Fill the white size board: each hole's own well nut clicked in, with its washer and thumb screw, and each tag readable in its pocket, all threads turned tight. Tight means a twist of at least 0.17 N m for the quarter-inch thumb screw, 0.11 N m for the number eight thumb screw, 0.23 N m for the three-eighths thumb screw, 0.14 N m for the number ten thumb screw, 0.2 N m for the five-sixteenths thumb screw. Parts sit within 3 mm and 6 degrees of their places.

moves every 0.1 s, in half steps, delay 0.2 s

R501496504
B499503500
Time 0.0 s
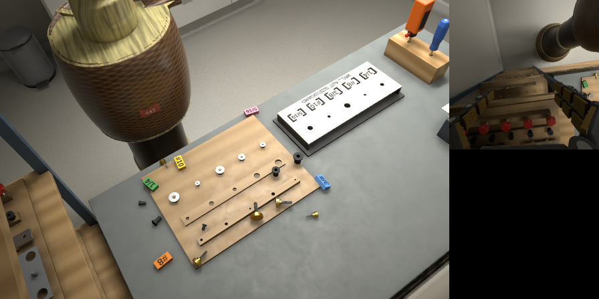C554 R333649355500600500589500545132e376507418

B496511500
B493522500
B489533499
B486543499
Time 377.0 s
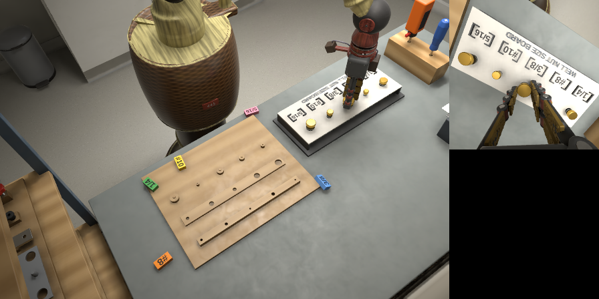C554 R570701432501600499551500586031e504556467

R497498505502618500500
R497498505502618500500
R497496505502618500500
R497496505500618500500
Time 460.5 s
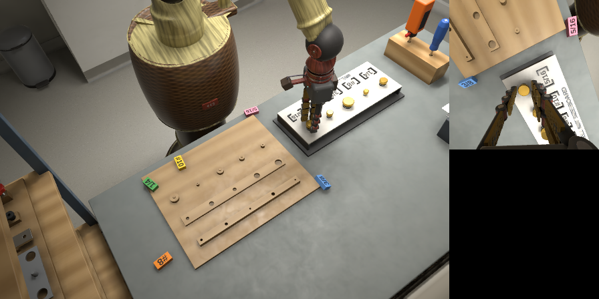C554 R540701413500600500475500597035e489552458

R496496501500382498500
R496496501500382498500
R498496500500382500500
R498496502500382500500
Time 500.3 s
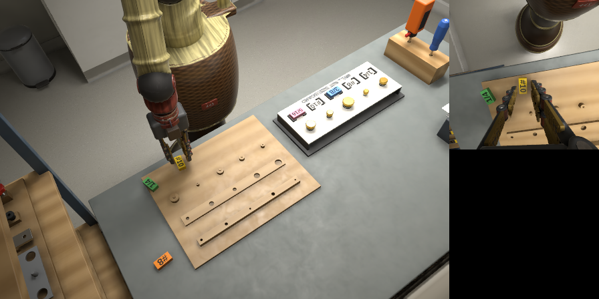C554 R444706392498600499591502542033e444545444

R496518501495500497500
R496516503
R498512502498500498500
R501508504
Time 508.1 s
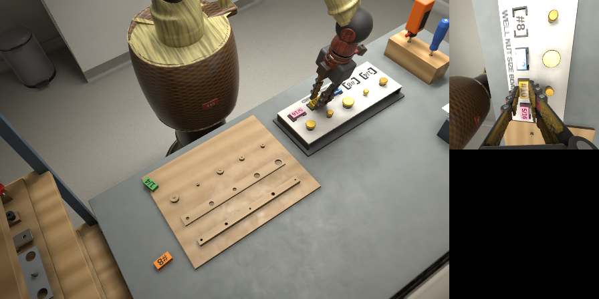C554 R548702434485598509553516416021e501553463

R496500503491500485500
R496498503494500489500
R496498503
R496498503
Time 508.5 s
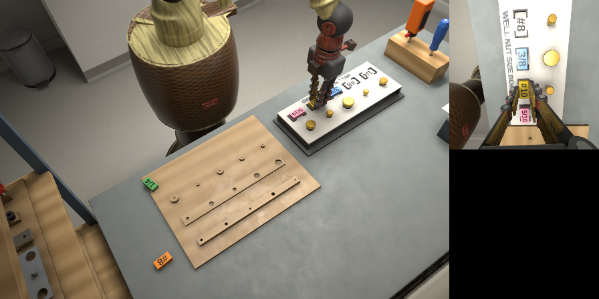C554 R547702435498600501554502416021e495549467

hold
hold
R496500503500500498510
R496500503500500500509
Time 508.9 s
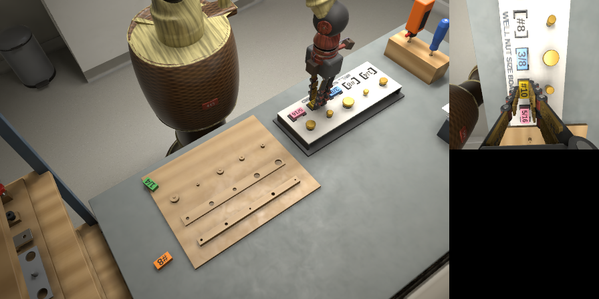C554 R547702435500600500554500416021e494548467

Re510498490
hold
hold
hold
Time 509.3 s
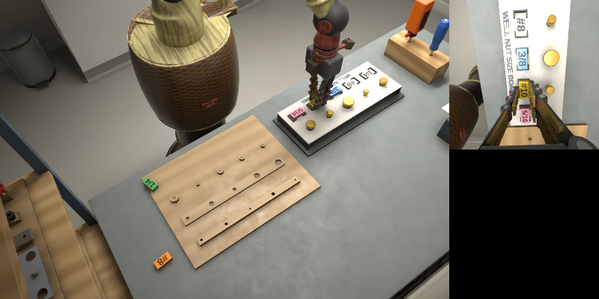C554 R547702435499600500554500416021e495548467

R496496501
hold
hold
hold
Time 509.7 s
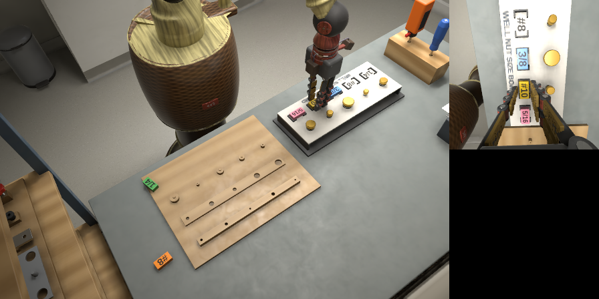C554 R547703435499600500554500416030e495548467

R498494500
R496492501
R496488501
R496484501500500498503
R493480495
R484478489
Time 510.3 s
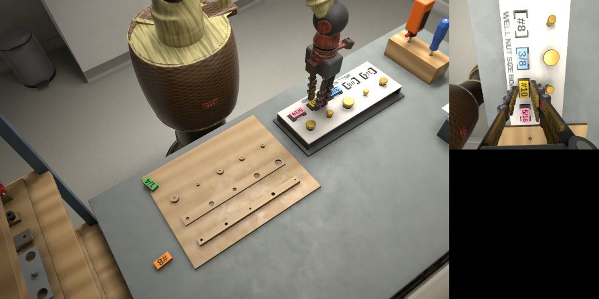C554 R547702435499600500554500416030e494548467

R472476476
R461476464
R449476450500498500500
R437480438
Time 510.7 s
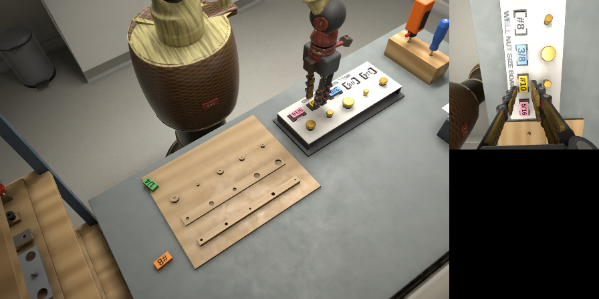C554 R544698432500600500554500416033e491545467

R425484428500498502500
R418488423500498502500
R415494419498496502500
R415500417
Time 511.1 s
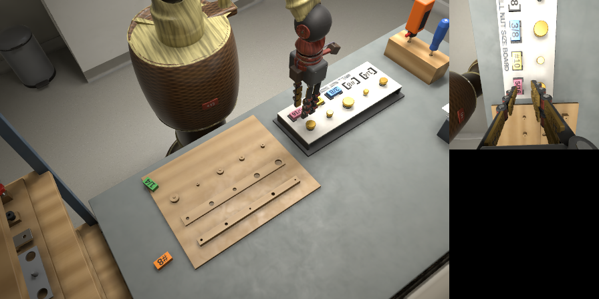C554 R533695420501600500555500416033e483543463

R415504417
R415506417498498502500
R415506417498496500500
R415506417
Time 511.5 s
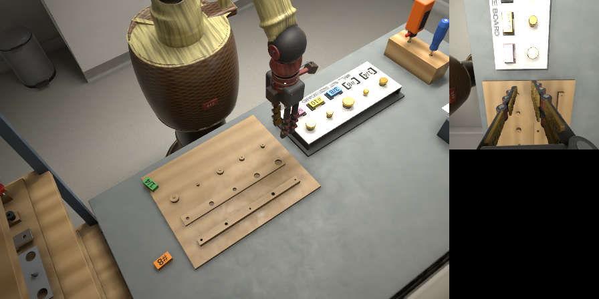C554 R516695403500600501556500417033e476544455

R415506417498498502500
R417506417498498502500
R415508417498496502500
R415508417
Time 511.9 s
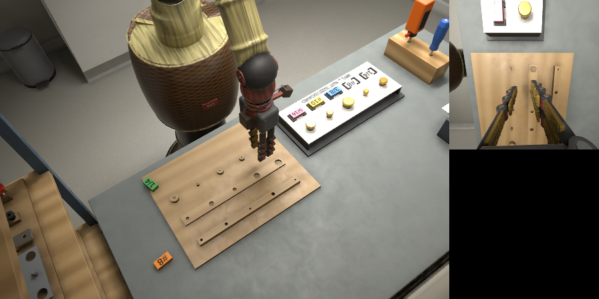C554 R500697386500600501558500418033e469546446

R415508417496496503500
R415508417
R415506417498498502500
R417506417498498500500
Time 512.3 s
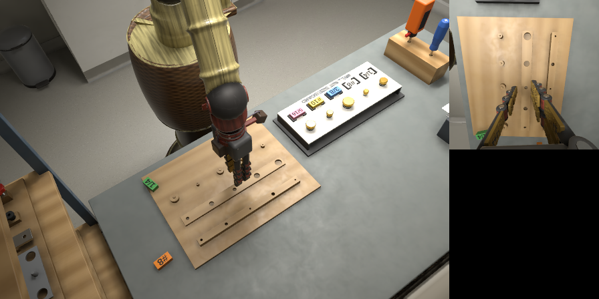C554 R483699369500600500560500420033e462551436

R417506417498496500500
R417508417
R417508417498498502500
R419508417498498502500
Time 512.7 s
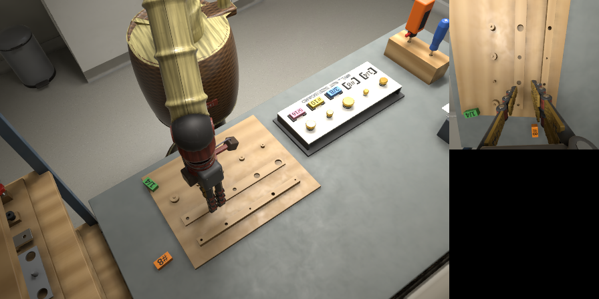C554 R467700352500600500561500421033e455557426

R419506421498496502500
R424506424
R434508434
R446512446
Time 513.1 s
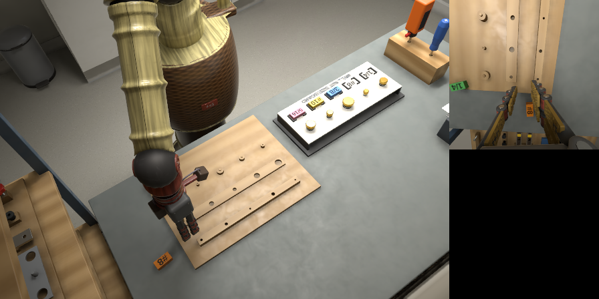C554 R450703335499600501562501422033e447565416

R461510462496498503500
R473510474
R485506486
R493504495
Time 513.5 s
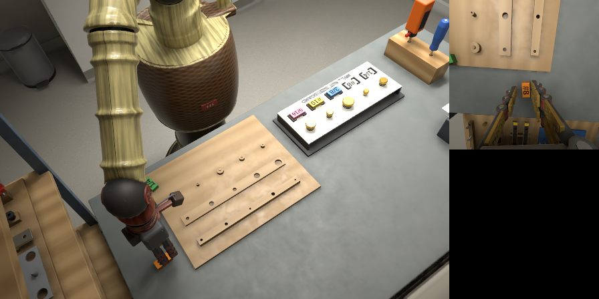C554 R439705323499600500563501423033e441574409

R498502502
R501500504500500500500
hold
hold
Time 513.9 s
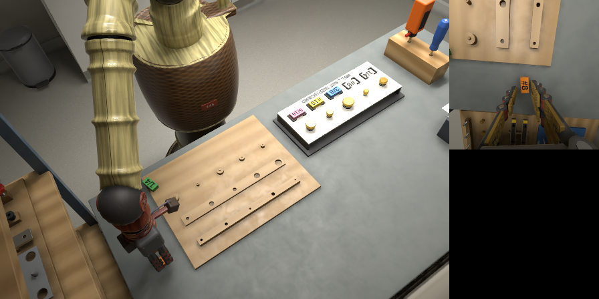C554 R436707321498600499564500423033e440576407

hold
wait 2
R505496505
hold
hold
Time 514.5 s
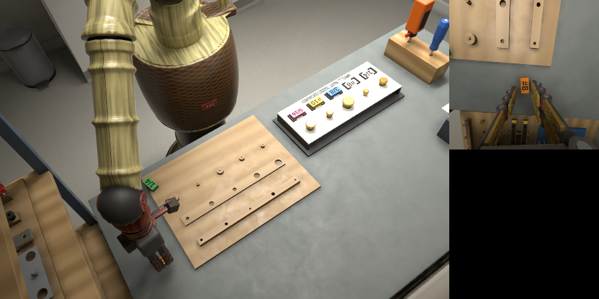C554 R436707321499600500564501423033e440576407

hold
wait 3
R500500502
R500504502500500498500
R500510502
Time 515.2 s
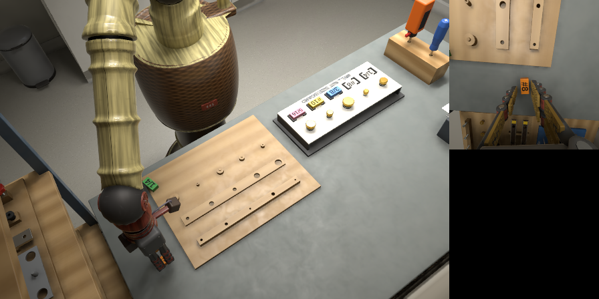C554 R437707321499600500564501423033e440576407

R500514502
R502516502
R502514500
R502510500500500498500
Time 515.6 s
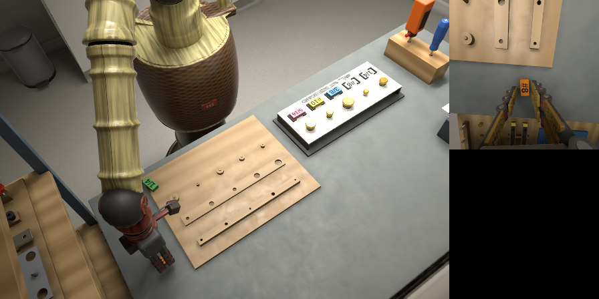C554 R437710321499600500564500423033e440577406

R500508502
hold
hold
hold
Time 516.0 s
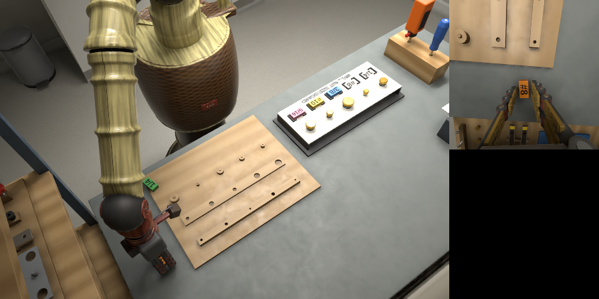C554 R437713321500600500564500423033e440580405

R503496504500500500467
hold
hold
hold
hold
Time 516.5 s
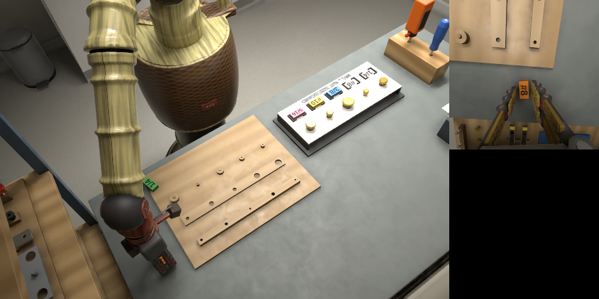C554 R437713321500600500564500423033e440580405

hold
hold
hold
hold
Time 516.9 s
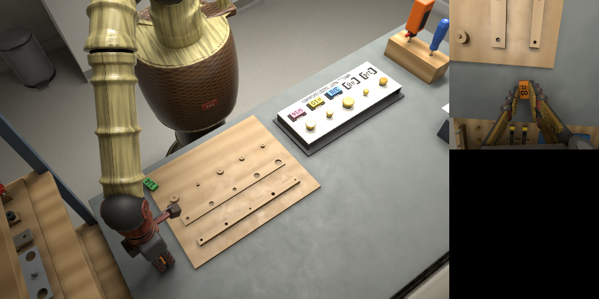C554 R437713321500600500564500423022e440580405

hold
hold
hold
R500492502
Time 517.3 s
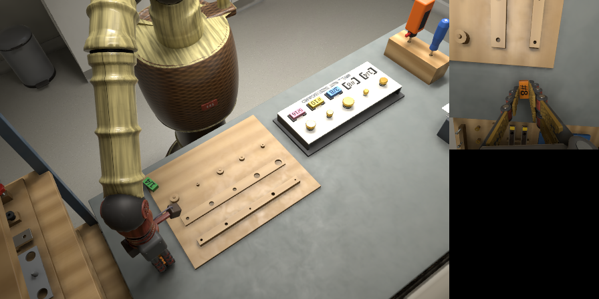C554 R437713321500600500564500423021e440580405

R500488502
R500480502
R501476506
R506472509
R515472516500500502500
